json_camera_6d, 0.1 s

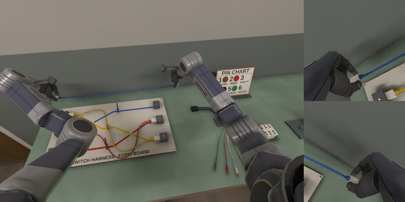R 120 -95 767, 0 65 76, -10 -76 64, 5, tips 16 32 124, 17 59 126, 6 45 62, -10 42 56, -22 42 51. L -475 -21 701, 0 64 77, 20 76 -62, 5, tips 15 -33 124, 16 -60 125, 7 -45 63, -10 -43 56, -22 -41 51. Base. Head -9 49. Camera 640, 0 -66 -75
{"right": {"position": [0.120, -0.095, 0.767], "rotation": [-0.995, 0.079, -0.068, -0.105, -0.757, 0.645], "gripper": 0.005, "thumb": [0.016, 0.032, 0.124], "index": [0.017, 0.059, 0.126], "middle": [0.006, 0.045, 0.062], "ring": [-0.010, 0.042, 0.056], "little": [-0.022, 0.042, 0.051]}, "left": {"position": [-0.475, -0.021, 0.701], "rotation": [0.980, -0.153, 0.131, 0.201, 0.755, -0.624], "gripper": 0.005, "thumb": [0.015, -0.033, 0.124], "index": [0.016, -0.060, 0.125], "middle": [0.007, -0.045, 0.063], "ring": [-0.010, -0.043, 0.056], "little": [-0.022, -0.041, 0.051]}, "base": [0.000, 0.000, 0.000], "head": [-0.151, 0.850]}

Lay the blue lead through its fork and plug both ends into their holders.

{"right": {"position": [0.093, -0.067, 0.744], "rotation": [-0.995, 0.076, -0.067, -0.101, -0.753, 0.650], "gripper": 0.000, "thumb": [0.018, 0.050, 0.118], "index": [0.019, 0.042, 0.119], "middle": [0.006, 0.045, 0.062], "ring": [-0.010, 0.043, 0.056], "little": [-0.021, 0.042, 0.050]}, "left": {"position": [-0.502, 0.005, 0.681], "rotation": [0.980, -0.149, 0.128, 0.197, 0.752, -0.629], "gripper": 0.000, "thumb": [0.017, -0.050, 0.118], "index": [0.019, -0.044, 0.119], "middle": [0.006, -0.045, 0.063], "ring": [-0.010, -0.043, 0.056], "little": [-0.022, -0.041, 0.051]}, "base": [0.000, 0.000, 0.000], "head": [-0.154, 0.849]}
